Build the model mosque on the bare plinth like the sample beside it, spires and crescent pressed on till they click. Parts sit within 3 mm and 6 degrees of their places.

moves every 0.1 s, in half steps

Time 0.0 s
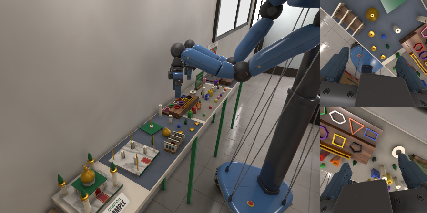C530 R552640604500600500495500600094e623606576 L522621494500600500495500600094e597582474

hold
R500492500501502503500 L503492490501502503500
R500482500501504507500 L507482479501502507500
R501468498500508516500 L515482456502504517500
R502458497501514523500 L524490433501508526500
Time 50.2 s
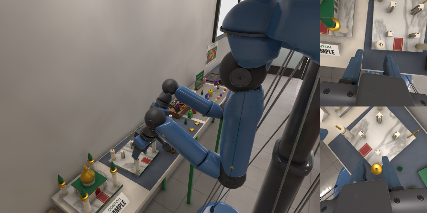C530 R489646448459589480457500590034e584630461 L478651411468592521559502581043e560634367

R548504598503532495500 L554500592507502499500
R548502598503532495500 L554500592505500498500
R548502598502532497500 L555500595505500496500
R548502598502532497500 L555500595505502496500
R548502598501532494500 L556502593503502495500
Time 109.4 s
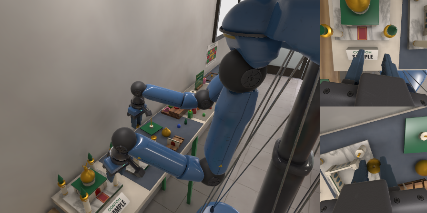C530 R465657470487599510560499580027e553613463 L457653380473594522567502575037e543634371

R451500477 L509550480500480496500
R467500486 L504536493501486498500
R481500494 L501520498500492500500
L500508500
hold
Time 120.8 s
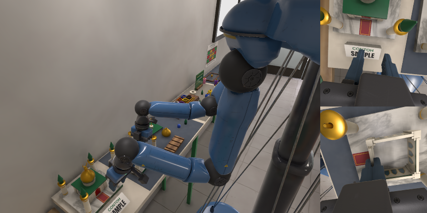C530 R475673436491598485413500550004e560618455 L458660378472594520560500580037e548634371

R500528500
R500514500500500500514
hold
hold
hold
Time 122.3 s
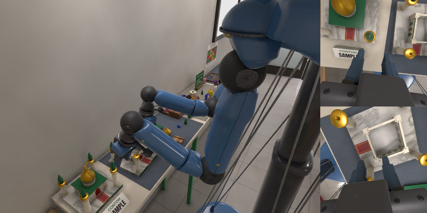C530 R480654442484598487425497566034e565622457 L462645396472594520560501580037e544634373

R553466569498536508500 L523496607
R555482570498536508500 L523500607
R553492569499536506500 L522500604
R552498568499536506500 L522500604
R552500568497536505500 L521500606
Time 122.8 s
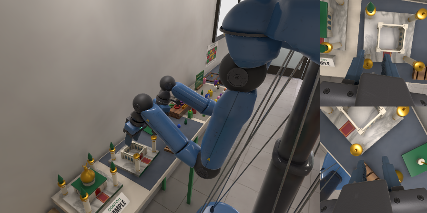C530 R494649459474596492450494586034e582629462 L468645422472594519559501580037e541633378

R552500568498536503500 L523500607
R552500568499536502500 L523500607
R552500566499536502500 L521500606
R552500566497536501500 L522500604
R552500566498534499500 L522498604
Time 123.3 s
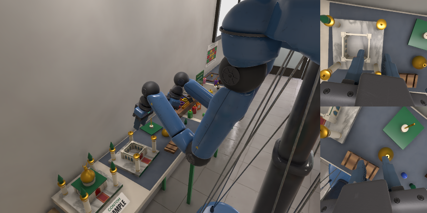C530 R508649478469595500482495598034e596633465 L474645452472594520559501580037e535631391

R554500567497534496500 L523498607
R556502568498536495500 L523498607
R554502567498536495500 L522500604
R557504566497536494500 L522502604
R559510567496534491500 L523508602
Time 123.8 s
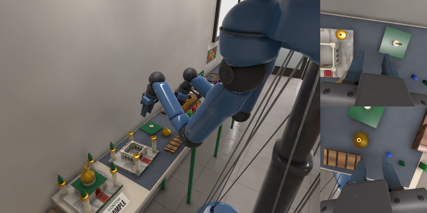C530 R525650498474596507519498598034e603634465 L481645484472594520559501580037e532624409

R557520566496534491500 L520526596
R555532565496536491500 L517544585
R550550558497534494500 L512554557
R543566547497532494500 L506556531
R529568530497526494500 L502546513
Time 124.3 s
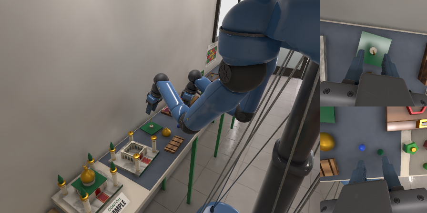C530 R538659514483598509547500588034e607634464 L485655503472594519559501580037e532617420

R515560515497520496500 L501530503
R506544506501514498500 L498516499
R503528502501508498500
R502514501500504500500
R500504500
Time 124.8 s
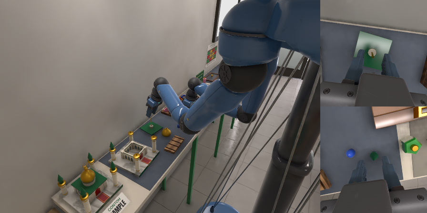C530 R542672517487599510560500580034e609634463 L485661504472594520560500580037e532618420

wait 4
R498498499
hold
hold
hold
L501518498
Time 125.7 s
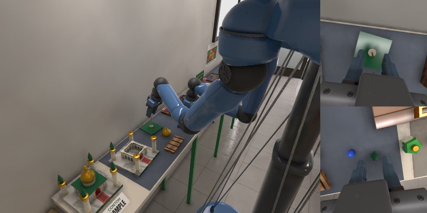C530 R541672517487599510560500580034e609634463 L485661504472594520560500580037e532618419

L503538499
L503560499501500498500
L500572500
L498570499
L500556500
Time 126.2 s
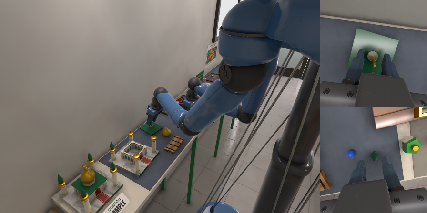C530 R541672517487599510560500580034e609634463 L485677504473594520560500580037e532618419

L500538500
L503522499
L501510498
hold
L500500500
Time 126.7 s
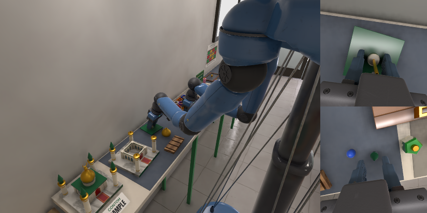C530 R541672517487599510560500580034e609634463 L485683504473594521560500580037e532618419

L500500500500500500463
hold
hold
hold
hold
hold
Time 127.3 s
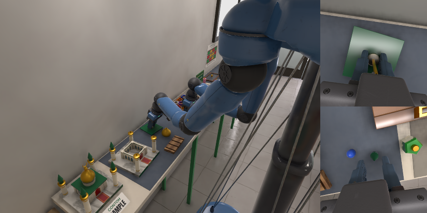C530 R541672517487599510560500580034e609634463 L485683504473594521560500580023e532618419

L500494500
L500478500
L501454498
L498424492500496500500
L495402481500494500500
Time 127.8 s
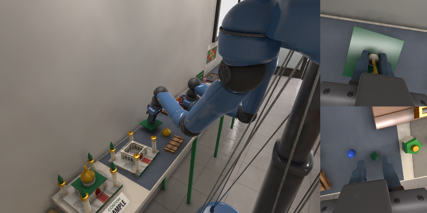C530 R541672517487599510560500580034e609634463 L485671503473594520558499581023e533619418

L488398464500492500500
L482408446500492500500
L475426426497490501500
L472444411497490501500
L469468400500490500500
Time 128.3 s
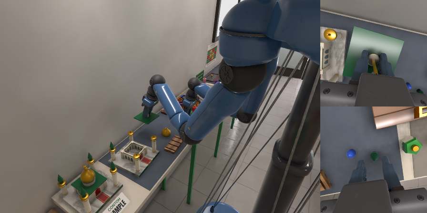C530 R541672517487599510560500580034e609634463 L480651487471594518552500585023e532623410

L467484395500490500500
L466494392499490502500
L465498391497490501500
L466500392498490499500
L467502395500492500500
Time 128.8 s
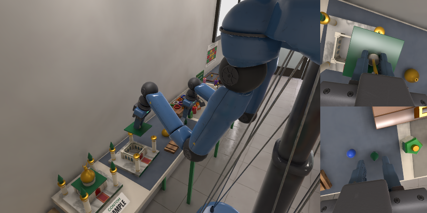C530 R541672517487599510560500580034e609634463 L470649455470594515544499590023e534630394

L470516403499492502500
L476534420
L487552454
L494560485500498500500
L498548499
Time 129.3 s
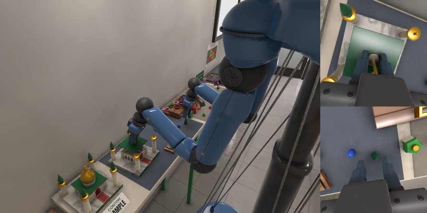C530 R541672517487599510560500580034e609634463 L466661441469594514541500591023e539633383

L502532501
L502514501
hold
hold
R501518498 L502508501
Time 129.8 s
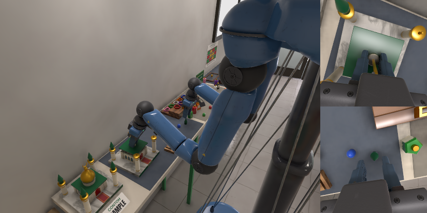C530 R541672517487599510560500580034e609634463 L466664441469594514541500591023e540633382

R502538501502500501500 L502514501
R502550501 L502514501
R500552500 L500510500
R501542498 L500506500
R501526498 L501506498
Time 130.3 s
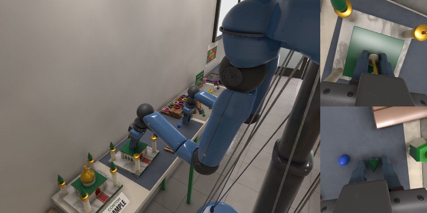C530 R541684517487599511560499580034e612634461 L466667442469594514541500591023e541633381

R500510500 L501506498
R500502500 L501506498
L500504500
hold
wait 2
L500500500
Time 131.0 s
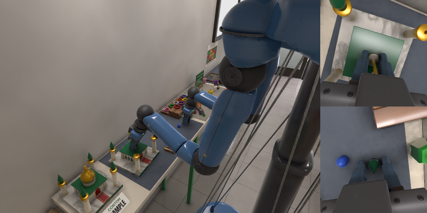C530 R541686517487599511560499580034e612634461 L466669441469594514541500591023e541633381

R500500500499500502466 L500502500499500502514
hold
hold
hold
hold
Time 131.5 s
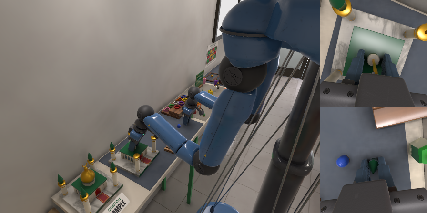C530 R541686517486598510560500580020e612634461 L466669441468594514541500591037e542633381

hold
R500496500 L503496499
R500478500 L503478499
R497454498 L500456500
R486428492 L497426501
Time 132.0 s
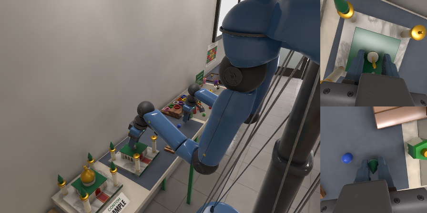C530 R541679517486598510560500580019e611634461 L466663441468594514541501591037e541633382

R473410483501500498500 L499404497
R453414469 L496400482502500501500
R434430458 L490412460504500505500
R420450451498500499500 L482444433505500507500
R412466444 L478476408506500510500
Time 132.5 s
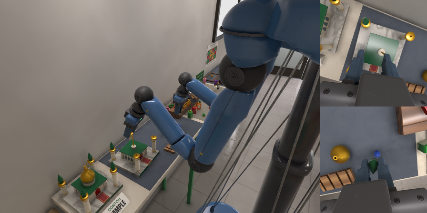C530 R527661508487599511560499580019e600633467 L464641433465592516541499591037e537632383

R410482440 L476492395505500512500
R409490442 L475496392502500513500
R409496442 L477498393500500512500
R409500442 L479500394498500508500
R406500443 L479502394495500502500
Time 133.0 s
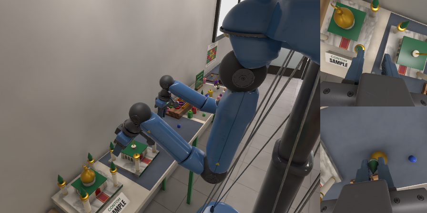C530 R501658492487599511560499580019e581629468 L457640404456588519541501591037e546634373

R406500443 L478504392493498496500
R407500441500500500500 L480510393493498492500
R409500442 L482518396494500490500
R409500442 L484536406495500488500
R411498446 L488556420498498487500
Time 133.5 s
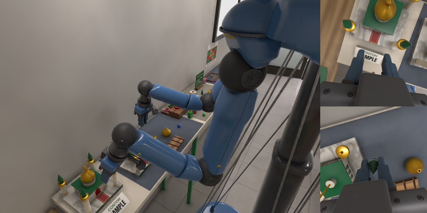C530 R473658474488599511560499580019e560618464 L452647373464592515541502591037e541634370

R425498454 L492564445499498490500
R440500464 L496560470499500493500
R458500477 L501546489
R474498485 L503530499498500499500
R488498493 L502514501
